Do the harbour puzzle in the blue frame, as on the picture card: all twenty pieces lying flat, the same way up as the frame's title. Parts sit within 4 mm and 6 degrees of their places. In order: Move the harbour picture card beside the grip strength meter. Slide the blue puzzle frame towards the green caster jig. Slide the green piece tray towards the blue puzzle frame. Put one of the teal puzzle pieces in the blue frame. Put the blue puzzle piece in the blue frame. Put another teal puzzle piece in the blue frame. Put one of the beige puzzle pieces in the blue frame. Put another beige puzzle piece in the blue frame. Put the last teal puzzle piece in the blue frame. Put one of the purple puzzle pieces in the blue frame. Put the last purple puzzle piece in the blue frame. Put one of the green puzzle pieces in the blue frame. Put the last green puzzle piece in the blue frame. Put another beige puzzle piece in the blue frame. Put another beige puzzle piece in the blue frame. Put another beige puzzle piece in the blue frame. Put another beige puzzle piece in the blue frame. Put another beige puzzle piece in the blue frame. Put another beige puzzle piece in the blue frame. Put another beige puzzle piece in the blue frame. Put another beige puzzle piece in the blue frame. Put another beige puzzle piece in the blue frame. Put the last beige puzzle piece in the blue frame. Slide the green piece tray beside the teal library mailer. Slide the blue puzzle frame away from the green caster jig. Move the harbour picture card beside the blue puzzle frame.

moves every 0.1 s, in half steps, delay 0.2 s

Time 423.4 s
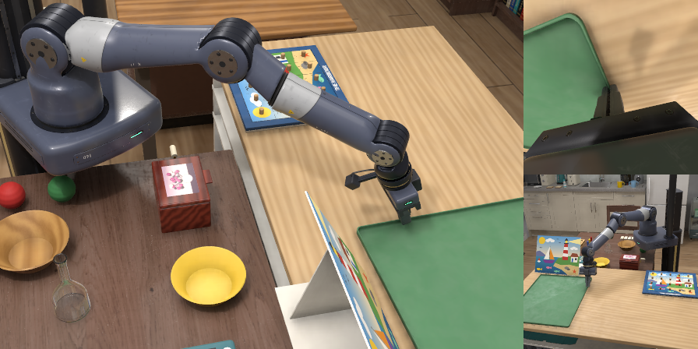C542 R584752497532594509474500597003e491663515

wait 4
R498494501
hold
hold
R498494501501502497527
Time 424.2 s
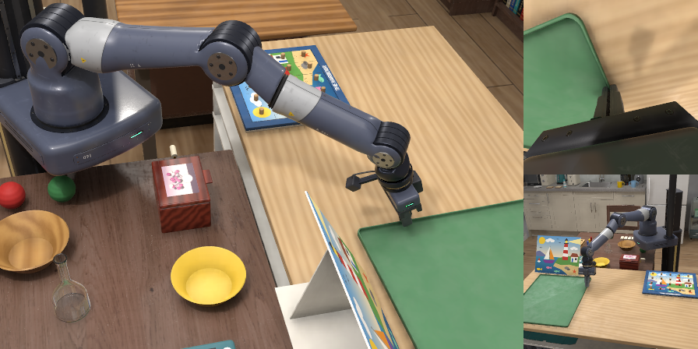C542 R584752497532594508474500597003e491663515

hold
hold
hold
hold
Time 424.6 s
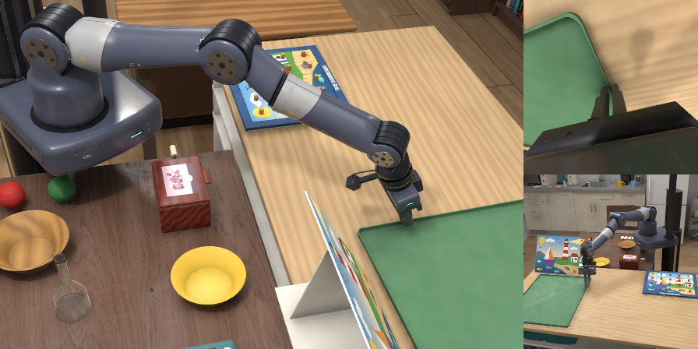C542 R584751497533594508474500597018e491662515

hold
R497490499
R497476499
R494456505
